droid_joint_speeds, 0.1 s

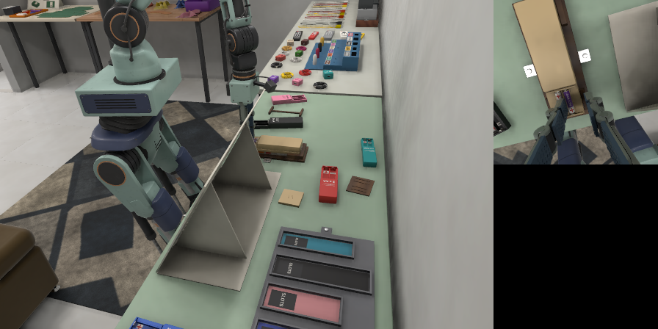R joints -15 33 -21 139 48 16 -40, 341 -27 66, 0 0 -100, -17 -99 0, 31. Torso joints 417. Base. Camera 472 -951 588, -13 82 -56, 99 11 -6

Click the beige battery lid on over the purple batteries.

[-0.28, -0.13, -0.31, -0.02, -0.20, 0.21, 0.30, 0.49, 0.000, 0.000, 0.000, 0.00]
